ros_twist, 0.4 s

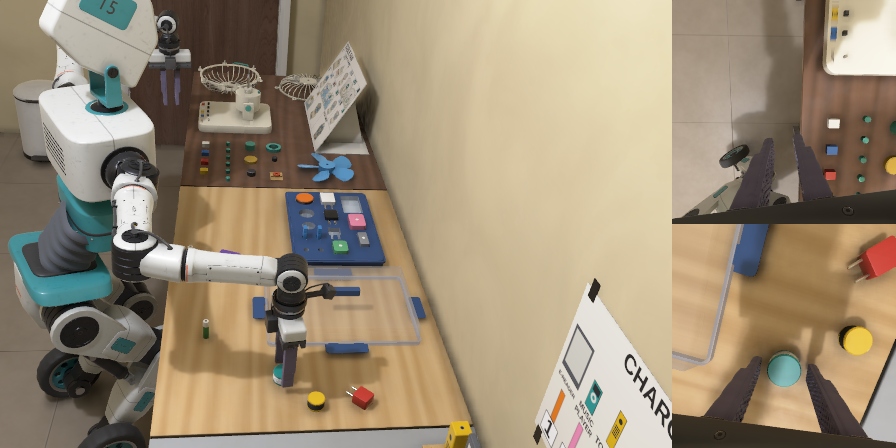R 182 -706 29, 0 0 -100, -33 -94 0, 60. L 400 400 162, 1 0 -100, 95 -31 0, 26. Base. Camera -403 -1572 1091, 52 66 -55, 82 -56 10

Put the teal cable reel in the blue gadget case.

right_twist: {linear: {x: 0.000, y: 0.000, z: 0.000}, angular: {x: 0.00, y: 0.00, z: 0.00}}
right_gripper: {position: 0.032}
left_twist: {linear: {x: 0.000, y: 0.000, z: 0.000}, angular: {x: 0.00, y: 0.00, z: 0.00}}
left_gripper: {position: 0.026}
cmd_vel: {linear: {x: 0.000, y: 0.000}, angular: {z: 0.000}}
